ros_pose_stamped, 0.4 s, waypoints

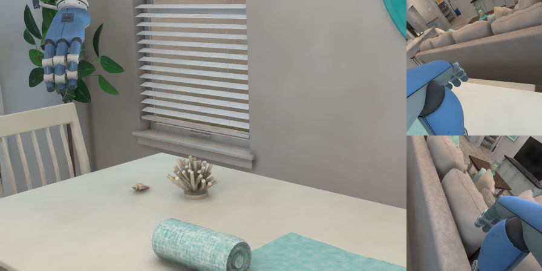R 628 103 294, 0 0 -100, 100 0 0, 154, tips 26 -17 196, 37 167 199, 7 168 200, -22 168 194. L 184 785 398, 0 0 -100, -100 -1 0, 154, tips 26 48 174, 37 -197 176, 7 -197 177, -22 -199 171. Camera 2025 1189 678, -97 -1 -23, 0 100 -4
right_pose: {position: {x: 0.6285, y: 0.1030, z: 0.2940}, orientation: {x: -0.707, y: -0.707, z: 0.001, w: 0.000}}
right_gripper: {position: 0.1536}
right_thumb: {thumb_x: 0.0263, thumb_y: -0.0173, thumb_z: 0.1964}
right_index: {index_x: 0.0371, index_y: 0.1670, index_z: 0.1985}
right_middle: {middle_x: 0.0070, middle_y: 0.1678, middle_z: 0.1996}
right_ring: {ring_x: -0.0221, ring_y: 0.1684, ring_z: 0.1937}
left_pose: {position: {x: 0.1843, y: 0.7850, z: 0.3980}, orientation: {x: 0.711, y: -0.703, z: 0.001, w: 0.000}}
left_gripper: {position: 0.1536}
left_thumb: {thumb_x: 0.0263, thumb_y: 0.0476, thumb_z: 0.1743}
left_index: {index_x: 0.0372, index_y: -0.1968, index_z: 0.1759}
left_middle: {middle_x: 0.0068, middle_y: -0.1973, middle_z: 0.1771}
left_ring: {ring_x: -0.0221, ring_y: -0.1986, ring_z: 0.1713}

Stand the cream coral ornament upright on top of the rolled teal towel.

right_pose: {position: {x: 0.6283, y: 0.1039, z: 0.2935}, orientation: {x: -0.707, y: -0.708, z: 0.001, w: 0.000}}
left_pose: {position: {x: 0.1507, y: 0.8763, z: 0.3533}, orientation: {x: 0.855, y: -0.515, z: 0.049, w: -0.033}}
left_thumb: {thumb_x: 0.0263, thumb_y: 0.0464, thumb_z: 0.1749}
left_index: {index_x: 0.0372, index_y: -0.1957, index_z: 0.1769}
left_middle: {middle_x: 0.0068, middle_y: -0.1963, middle_z: 0.1780}
left_ring: {ring_x: -0.0223, ring_y: -0.1978, ring_z: 0.1723}
